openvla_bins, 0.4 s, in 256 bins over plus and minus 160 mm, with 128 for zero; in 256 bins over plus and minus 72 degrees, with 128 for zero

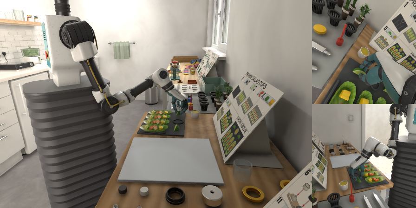R 128 40 1109, -1 94 33, 98 7 -16, 12, tips 15 33 124, 24 60 125, 7 59 125, -10 41 59, -21 41 54. Base. Camera 434, -2 -95 -32

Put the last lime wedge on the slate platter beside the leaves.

128 137 132 128 128 128 0 128 128 128 128 128 128 128 128 128 128 128 128 128 128 128 128 128 128
